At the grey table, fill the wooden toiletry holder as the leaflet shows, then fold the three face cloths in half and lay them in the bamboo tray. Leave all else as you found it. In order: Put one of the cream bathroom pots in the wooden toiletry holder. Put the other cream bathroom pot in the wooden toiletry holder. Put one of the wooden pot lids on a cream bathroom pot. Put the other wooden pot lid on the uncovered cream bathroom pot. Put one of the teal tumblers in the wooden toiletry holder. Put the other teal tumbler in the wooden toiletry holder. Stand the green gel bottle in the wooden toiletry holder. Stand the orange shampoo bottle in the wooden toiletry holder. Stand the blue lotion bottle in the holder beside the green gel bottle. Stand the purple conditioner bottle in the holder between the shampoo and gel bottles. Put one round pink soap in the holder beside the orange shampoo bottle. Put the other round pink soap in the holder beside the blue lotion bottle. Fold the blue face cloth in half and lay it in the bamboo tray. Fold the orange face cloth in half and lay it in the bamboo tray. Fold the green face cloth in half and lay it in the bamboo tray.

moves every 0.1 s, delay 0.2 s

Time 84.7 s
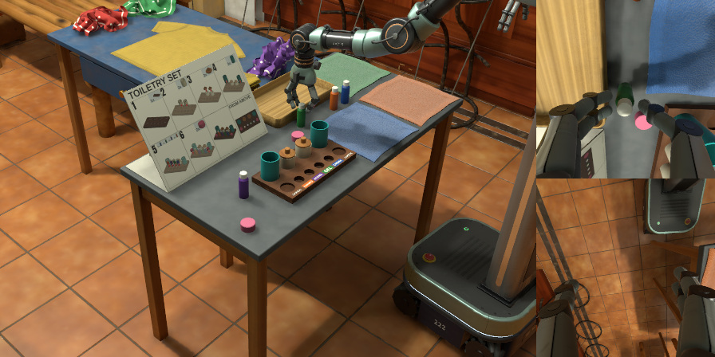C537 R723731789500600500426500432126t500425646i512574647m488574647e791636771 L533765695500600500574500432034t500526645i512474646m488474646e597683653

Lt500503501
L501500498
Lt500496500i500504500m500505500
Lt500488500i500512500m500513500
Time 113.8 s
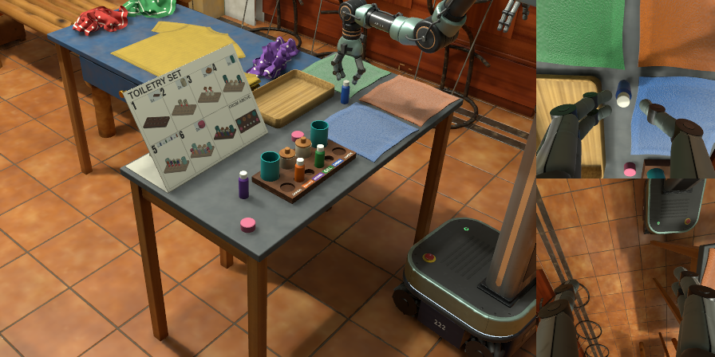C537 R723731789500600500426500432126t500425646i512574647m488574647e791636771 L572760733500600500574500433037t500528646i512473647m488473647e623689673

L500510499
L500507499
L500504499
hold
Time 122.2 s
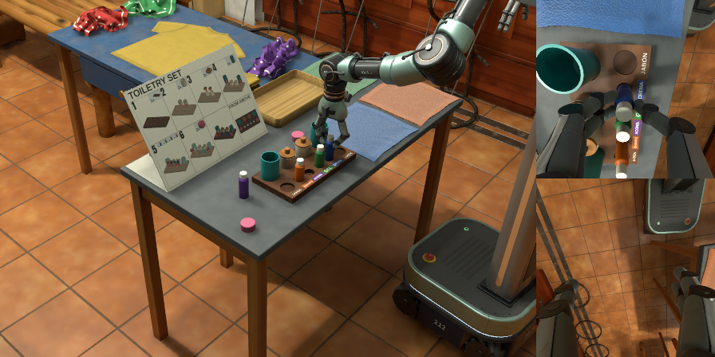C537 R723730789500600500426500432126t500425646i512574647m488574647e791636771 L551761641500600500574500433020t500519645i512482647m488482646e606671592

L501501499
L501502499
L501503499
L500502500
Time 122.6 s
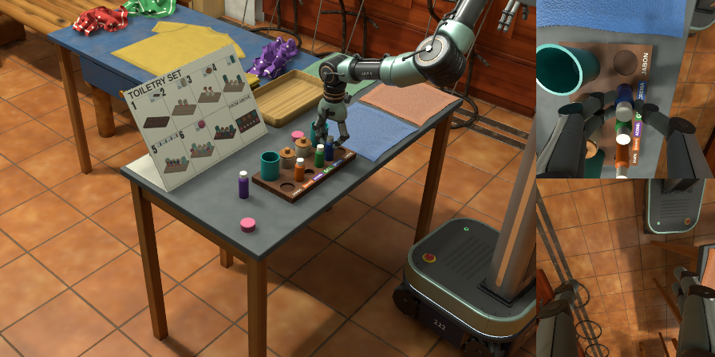C537 R723730789500600500426500432126t500425646i512574647m488574647e791636771 L551762641500600500574500433020t500519645i512482647m488482646e606672593

L500502500
L501501499
L501501499
L501501499
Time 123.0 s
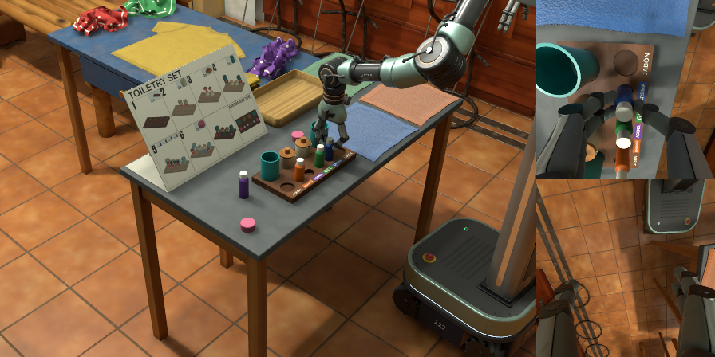C537 R723730789500600500426500432126t500425646i512574647m488574647e791636771 L551763641500600500574500433020t500519645i512482647m488482646e607673593

L501501499
hold
hold
Lt500497499i500503499m500503499
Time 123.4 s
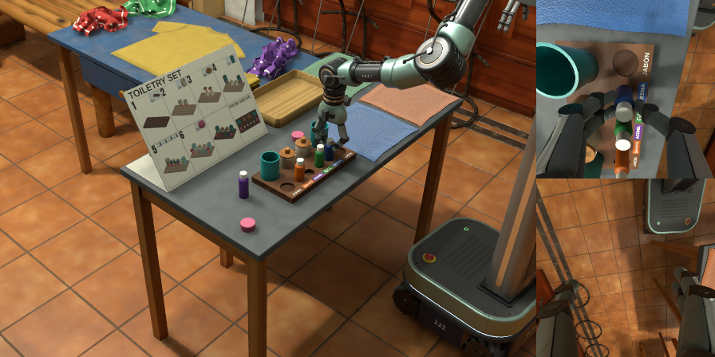C537 R723730789500600500426500432126t500425646i512574647m488574647e791636771 L551764641500600500574500433021t500520645i512482647m488482646e607673594

Lt500499500i500501500m500501500
Lt500502500i500498500m500498500
Lt500503500i500497500m500497500
Lt500504500i500496500m500496500
Lt500505500i500494500m500495500
L500500500i500496500
hold
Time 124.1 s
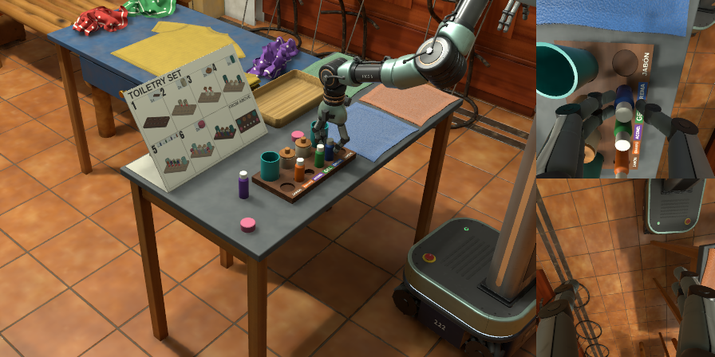C537 R723730789500600500426500432126t500425646i512574647m488574647e791636771 L551764641500600500574500433029t500524645i512477647m488478646e607673594

hold
Lm500499500
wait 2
L501490499
L501479499
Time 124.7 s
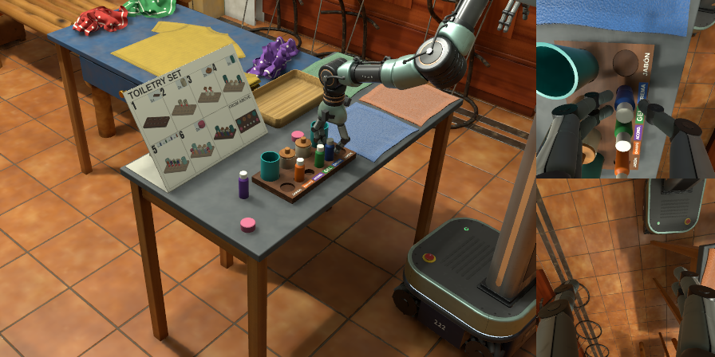C537 R723730789500600500426500432126t500425646i512574647m488574647e791636771 L551764641500600500574500433034t500526645i512475647m488475646e607674594

L500472499
L500469499
L501472499
L501477500
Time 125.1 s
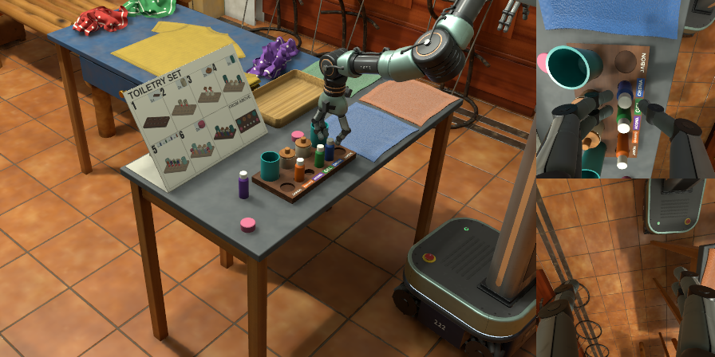C537 R723730789500600500426500432126t500425646i512574647m488574647e791636771 L551753641500600500574500433034t500526645i512475647m488475646e602664588

L501487500
L501495499
hold
hold
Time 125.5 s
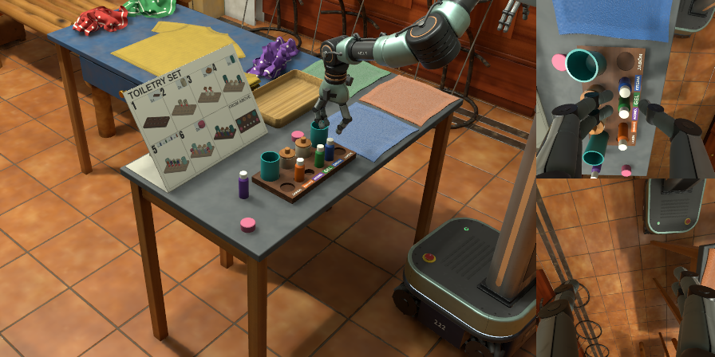C537 R723730789500600500426500432126t500425646i512574647m488574647e791636771 L551747641500600500574500433034t500526645i512475647m488475646e598656585

L500499499500500501500 B500501500
B499507499
B498518498
B496532497
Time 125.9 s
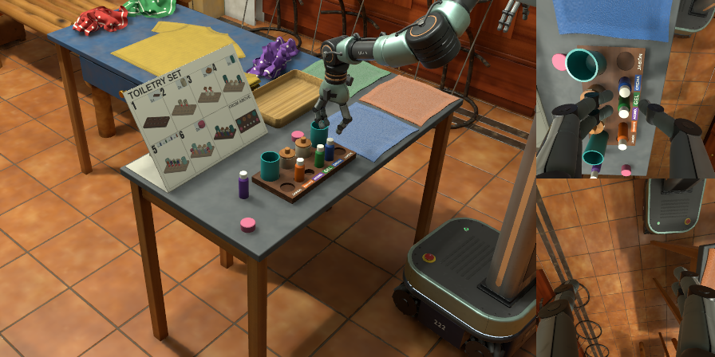C537 R723731788500600500426500432126t500425646i512574647m488574647e791636770 L551747640499600500574500433034t500526645i512475647m488475646e597656584

B495544497
B494553496
B493558495
B492562495
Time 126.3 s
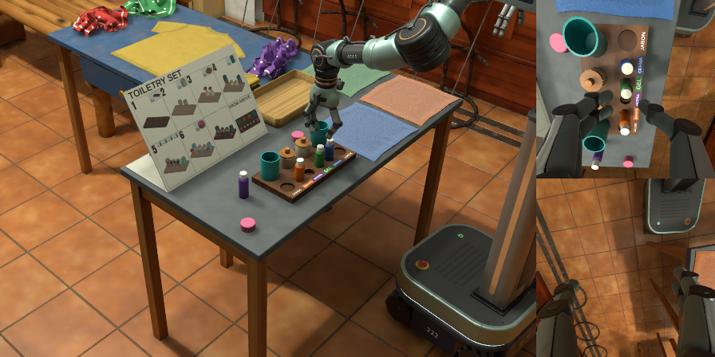C537 R712731775500600500426500433126t500425646i512574647m488574647e780636756 L539747628499600500573501432034t500526645i512475647m488475646e585656572

B492563495
B493558495
B494554495
B495545496
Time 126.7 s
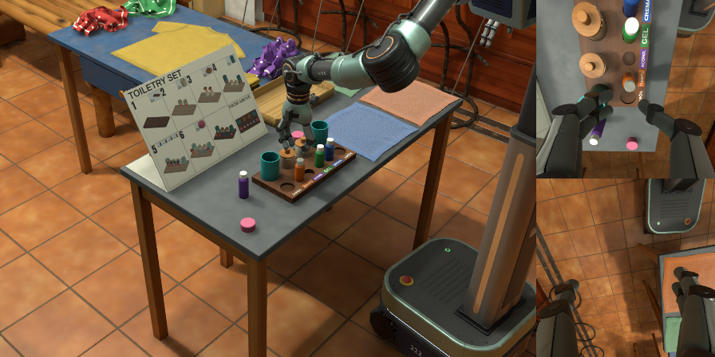C537 R696730753500600500425500434126t500425646i512574647m488574647e764636734 L521747610499600500572500431034t500526645i512475647m488475646e566656553

B496535497
B497522498
B499510499
hold
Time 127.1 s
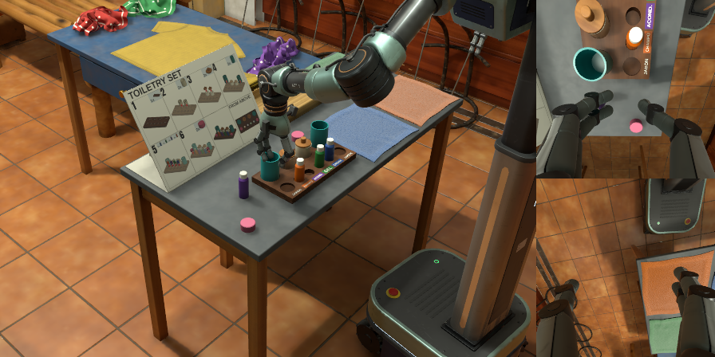C537 R686730741501600500424501435126t500425646i512574647m488574647e754636721 L509748599500600500572500430034t500526645i512475647m488475646e554656543

hold
hold
hold
hold
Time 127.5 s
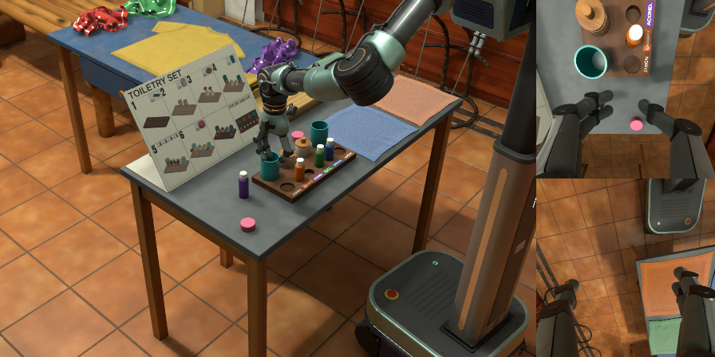C537 R687731742500600499424500435126t500425646i512574647m488574647e754636721 L510747600499600500571500430034t500526645i512475647m488475646e554656543

hold
hold
hold
hold
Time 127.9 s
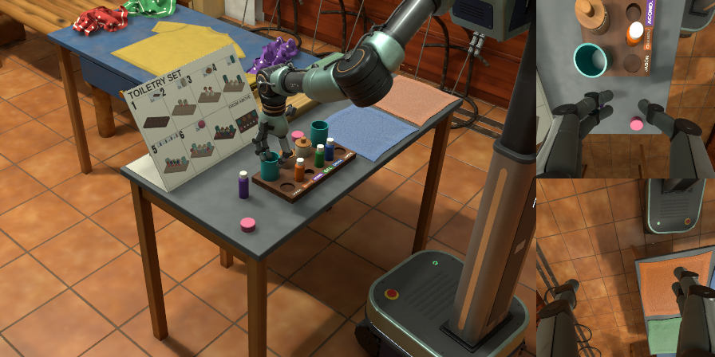C537 R686730741500600500424500435126t500425646i512574647m488574647e754636721 L509747599499600500572500430034t500526645i512475647m488475646e554656542

L494499501t500502500i500498499m500498500
L486500501
L479501501500499500500i500498500
L475501502
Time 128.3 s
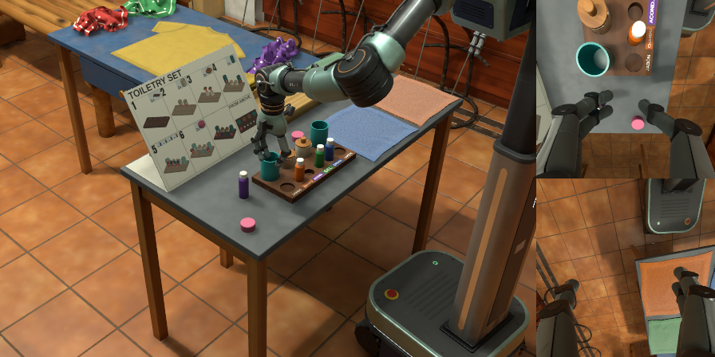C537 R686730741500600500424500435126t500425646i512574647m488574647e754636721 L506747600499600500571500430036t500527645i512474646m488474646e554658544

L472502503500498500500
L473503503
L477509503500499500500
L483515502500499500500
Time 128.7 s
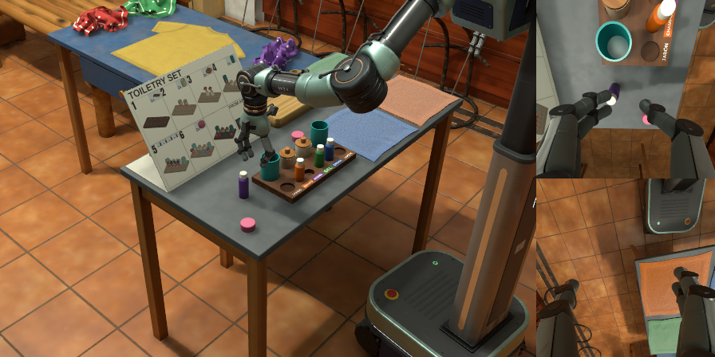C537 R686730741500600500424500435126t500425646i512574647m488574647e754636721 L495749601500600500573500432038t500528645i512473647m488473646e553667553

L492517500
L498516500
L501509499
L501502499
